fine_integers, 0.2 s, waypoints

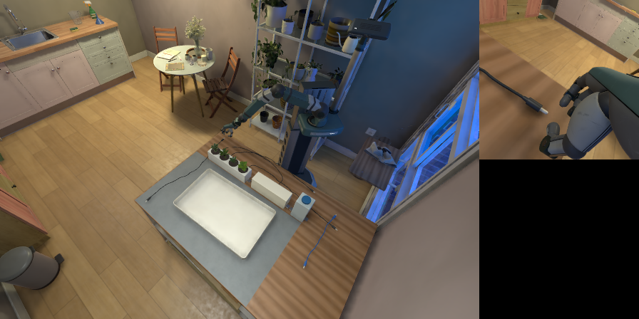R -62 -678 849, 26 -17 -95, -58 -82 -1, 18, tips 17 24 107, 17 70 107, 7 44 74. Base. Camera 1271 -690 2159, -63 6 -77, 8 100 2
-6183,-67830,84921,28774,-9128,4605,1753,1734,2406,10675,1720,6968,10732,653,4351,7373,0,0,0

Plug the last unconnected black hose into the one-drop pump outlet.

-4852,-69644,84305,28928,-8762,4628,1110,1734,2706,10575,1720,6767,10732,553,4351,7373,0,0,-2
